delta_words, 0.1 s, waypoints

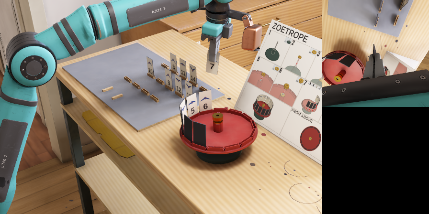R 102 690 1452, -12 99 6, 46 0 89, 1. Camera 888, -4 51 86, 100 8 0

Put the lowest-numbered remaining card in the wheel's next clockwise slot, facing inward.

R right 18 up 14 near 99 tipaway 1 ccw 19 tipleft 4 close 1
